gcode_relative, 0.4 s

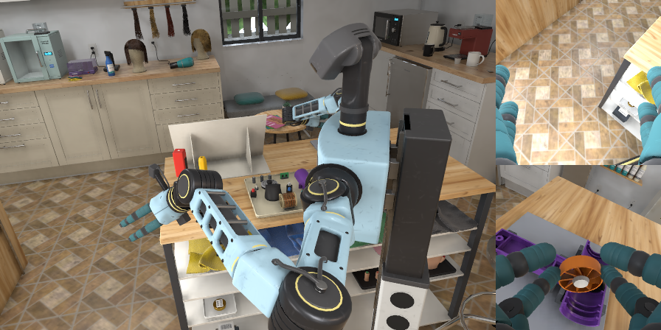R 206 -763 171, -71 -62 -33, -71 63 32, 30, tips 19 -23 109, 19 23 109, -19 28 133, -19 -24 132. L 463 276 316, 75 -25 -61, -32 -95 0, 112, tips 19 66 131, 19 -66 131, -19 -66 131, -19 66 131. Base. Camera -4 841 793, 33 -83 -46, -94 -34 -6

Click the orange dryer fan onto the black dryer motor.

T1 G91 G1 X-21.4 Y19.0 Z-46.2 A-12.0 B-5.9 C-13.1 S30.1
